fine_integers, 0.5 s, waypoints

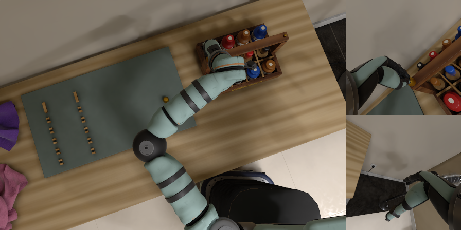R 419 -405 1052, 0 0 -100, 96 -30 0, 81, tips 13 -10 103, 18 89 104, 3 90 105. L 625 239 1001, 0 1 -100, -92 -38 0, 0, tips 13 -34 103, 18 -44 104, 4 -47 104. Base. Camera 315 357 1978, 12 0 -99, 1 -100 0
41943,-40503,105155,-25251,-18618,10,8060,1262,-1035,10330,1783,8899,10428,339,8963,10528,62521,23894,100140,-26109,17408,65,0,1253,-3367,10347,1761,-4431,10435,363,-4748,10444,0,0,0

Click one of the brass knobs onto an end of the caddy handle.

41840,-40491,105214,-25268,-18630,14,8060,1258,-1031,10331,1785,8896,10429,337,8961,10529,62382,23955,100024,-26102,17401,34,2714,1253,-1966,10447,1761,-5931,10535,363,-5948,10544,19,-1,-1
